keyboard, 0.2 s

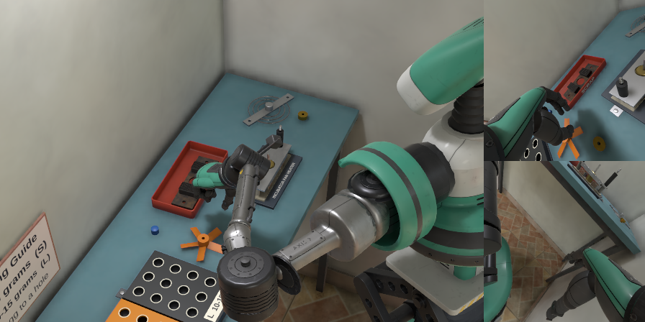R 466 1430 1321, 0 100 1, -99 0 17, 96, tips 15 -12 123, 21 106 124, 4 106 125, -12 107 122, -28 104 102. L -53 1228 1132, 0 100 0, 76 0 -65, 28, tips 15 -26 124, 24 -68 125, 6 -68 125, -10 -41 66, -21 -39 59. Base. Camera 2123, 0 70 71, 100 0 0

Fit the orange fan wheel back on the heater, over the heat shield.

L> a19 f21 s30 e1 x1
